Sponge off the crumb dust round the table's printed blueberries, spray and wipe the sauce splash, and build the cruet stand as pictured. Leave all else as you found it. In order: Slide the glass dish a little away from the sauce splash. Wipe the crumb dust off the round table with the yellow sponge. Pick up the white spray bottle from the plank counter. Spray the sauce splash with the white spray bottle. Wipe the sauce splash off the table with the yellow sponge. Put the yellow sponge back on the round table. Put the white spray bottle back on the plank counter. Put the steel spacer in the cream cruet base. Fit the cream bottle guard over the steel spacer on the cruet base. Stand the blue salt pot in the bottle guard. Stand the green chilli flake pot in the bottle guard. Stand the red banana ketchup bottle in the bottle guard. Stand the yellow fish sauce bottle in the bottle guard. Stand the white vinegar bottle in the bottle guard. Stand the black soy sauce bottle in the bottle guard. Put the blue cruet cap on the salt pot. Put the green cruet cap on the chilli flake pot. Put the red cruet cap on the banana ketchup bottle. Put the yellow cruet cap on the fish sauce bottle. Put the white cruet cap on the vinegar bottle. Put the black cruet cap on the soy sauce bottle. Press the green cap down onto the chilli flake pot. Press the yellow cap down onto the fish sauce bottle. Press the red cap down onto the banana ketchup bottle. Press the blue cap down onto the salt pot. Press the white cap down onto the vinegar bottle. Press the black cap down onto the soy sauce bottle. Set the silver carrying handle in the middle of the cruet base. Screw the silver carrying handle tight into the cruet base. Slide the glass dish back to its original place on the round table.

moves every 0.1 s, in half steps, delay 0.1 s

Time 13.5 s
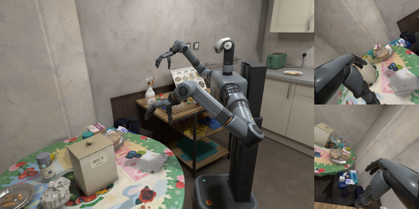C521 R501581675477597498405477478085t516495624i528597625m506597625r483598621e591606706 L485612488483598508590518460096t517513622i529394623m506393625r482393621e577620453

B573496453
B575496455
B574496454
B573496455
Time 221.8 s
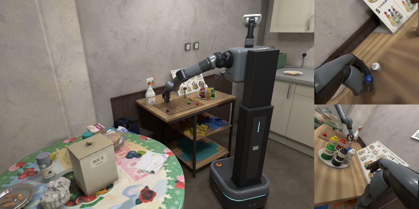C521 R667654812469595501405469504096t517487622i529606623m506607625r482607621e721598729 L513684737500600500536500407023t517475624i525436625m506434624r487460566e541595637

Lt500501500i500501500m500504501
Lm500504500
Lt500495499i500504499m500500499
Lt501489498i500506499m500501499r500500498
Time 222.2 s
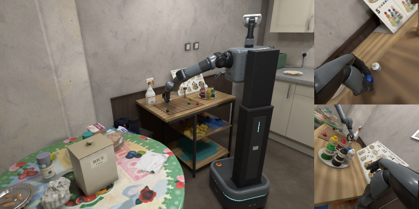C521 R667654812469595501405469504096t517487622i529606623m506607625r482607621e721598729 L513684737500600500536500407022t517476624i525437625m506437625r487460566e541595637

L500496500t501491498i500504499m500499499r500500497
L501468498i500505499m500501500
L501436498t501492498m500503499r500500497
L500410500t501491498i499507498r500500497
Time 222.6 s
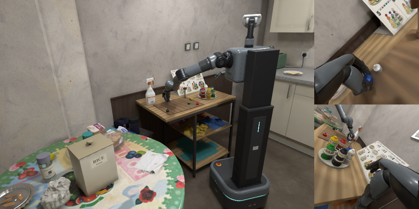C521 R667654812470595501405469504096t517487622i529606623m506607625r482607621e721598729 L513675737500600500536501407020t516473623i525437625m506436624r487460563e540590635

L503398499
L508392502t501490498r500500497
L521400508t502489498m500504498
L549424519i499507498r500499497
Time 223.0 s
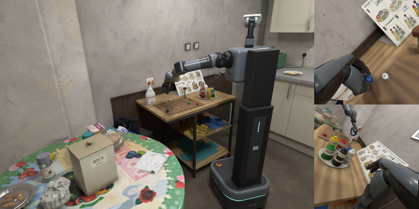C521 R667654812469595501405469504096t517487622i529606623m506607625r482607621e721597729 L515656738499600501536501407020t516473623i525437625m506436624r487460560e537575631

L575452530
L592478537r500499498e501518519
L599494541500498500500e503536527
L599502541
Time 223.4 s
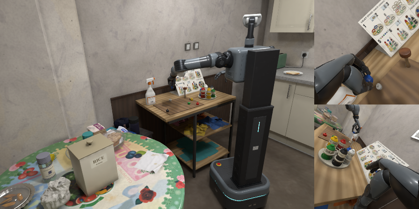C521 R667654812469595501405469504096t517487622i529606623m506607625r482607621e721597729 L533649745499600500537501407019t516473624i525437625m506437624r487459557e537577634

L599504541r500499499
L601502542
L602502540
L600500539
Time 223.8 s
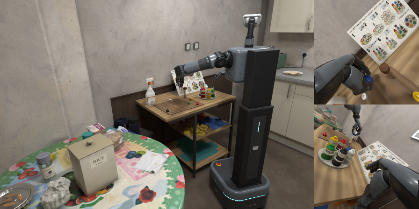C521 R667654812470595501405470504096t517487622i529606623m506607625r482607621e721597729 L555649754499600501537501407019t516473624i525437625m506437624r486458556e540589644

L600500539501498498500e524544558
L597502540e528540563
L599502541e535540567
L602502540500500500500e541538570
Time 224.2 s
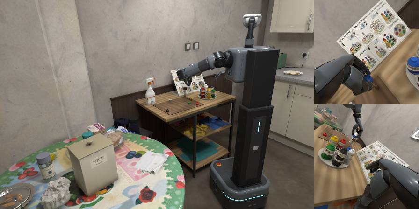C521 R667654812470595501405470504096t517487622i529606623m506607625r482607621e721597729 L576650763500600501538501408019t516473624i525437625m506437624r486458556e546598657

L599502541
L597502540
L598502538500498500500
L590512536
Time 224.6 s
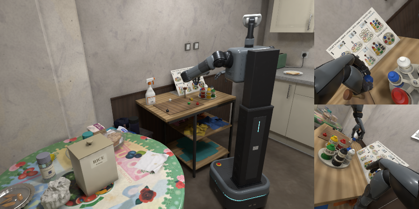C521 R667654812470595501405470505096t517487622i529606623m506607625r482607621e721597729 L597650771499600501539501408019t516473624i525437625m506437624r486458556e557605671

L575526530
L543540518e530512524
L515544506
L498530499
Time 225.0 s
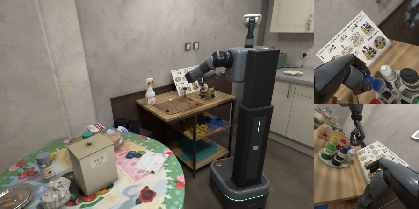C521 R667654812469595501405469505096t517487622i529606623m506607625r482607621e721597729 L608657776499600501539501408019t516473624i525437625m506437624r486458556e564609678

L497516498
hold
hold
hold
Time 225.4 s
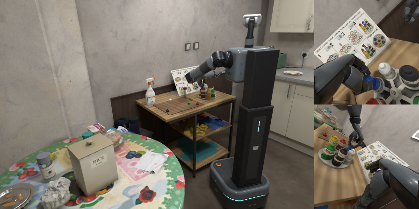C521 R667654812469595501405469504096t517487622i529606623m506607625r482607621e721597729 L608659776499600501539501408019t516473624i525437625m506437624r486458556e565609677

L500508496504500498500
L501516494506500494500
L500520496505500496500
L498518499
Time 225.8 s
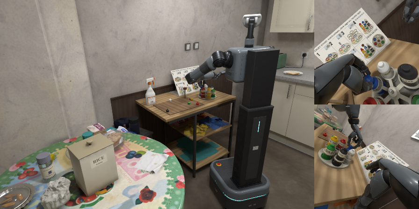C521 R667654812469595501405469504096t517487622i529606623m506607625r482607621e721597729 L608662775502600504539503408019t516473624i525437625m506437624r486458556e564611675

Li499508497m500503499
L500504500
hold
hold
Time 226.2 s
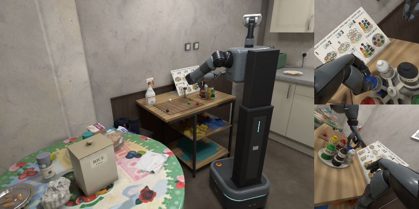C521 R667654812469595501405469504096t517487622i529606623m506607625r482607621e721597729 L608663775502600504539503408019t516473624i525438625m506437624r486458556e565611675

Lt501494499i500504499m500502500
Lt500501500i500500501m500501500
Li500499500m500499500
Lt500502500i500499500m500498500
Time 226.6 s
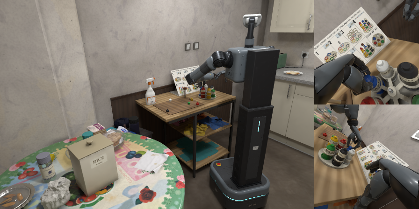C521 R667654812469595501405469504096t517487622i529606623m506607625r482607621e721597729 L608663775502600504539503408023t516475624i525436625m506435624r486458556e565611675

Lt500502500i500498499m500497500
L500500500t500503500i500497500m500497500
Lt500507500i501489500m500492500r500501504
Lt500509500i501488500m500489500r500502506
Lt500506500r500502508
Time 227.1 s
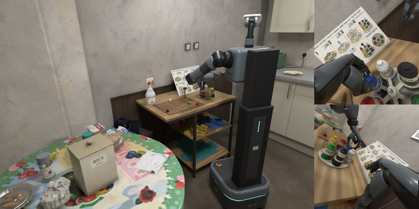C521 R667654812469595501405469504096t517487622i529606623m506607625r482607621e721597729 L608664775502600504539503408037t516481624i526427625m506428624r487459560e565611675

hold
Lr500500504
hold
Lt501500500r500500502
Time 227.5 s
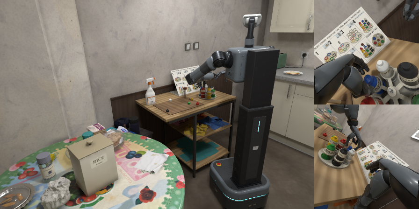C521 R667654812469595501405469504096t517487622i529606623m506607625r482607621e721597729 L608663775502600504539503408045t517484624i526423625m506423624r487460567e565611675

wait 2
L500498500
L500480500
L501452498
L491436488
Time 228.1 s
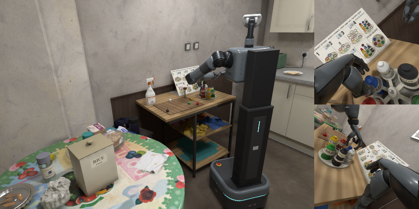C521 R667654812469595501405469504096t517487622i529606623m506607625r482607621e721597729 L608659775502600504539503408045t517484624i526423625m506423624r487460567e564610675

L477442468
L462468446498498499500e456482456
L451506433497496501500e453488438
L445534424497496501500
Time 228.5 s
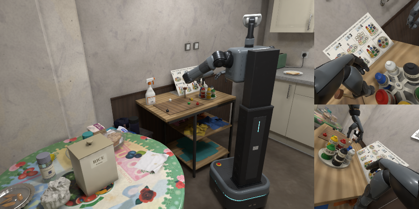C521 R667654812469595501405469504096t517487622i529606623m506607625r482607621e721597729 L599653763502600503541502409045t517484624i526423625m506423624r487460567e555607667

L444542421497496501500
L445540424
L445542424499496502500
L443542423
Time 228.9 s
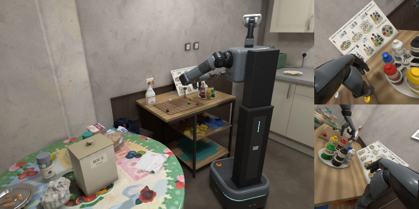C521 R667654812469595501405469504096t517487622i529606623m506607625r482607621e721597729 L588661748501600503543502410045t517484624i526423625m506423624r487460567e548605649

L443542423497496501500e472466424
L443542423e476460430
L446542422497496501500
L446540425
